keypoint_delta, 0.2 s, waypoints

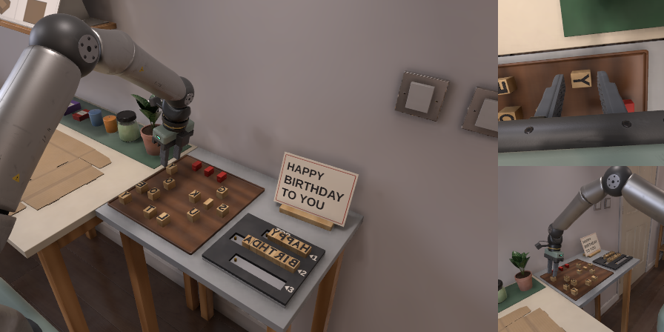R -215 594 921, -21 97 15, 60 0 80, 38. Base. Camera 645, 1 56 83, 100 -2 0

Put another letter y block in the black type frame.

R500509500500500500500500500 B500500500
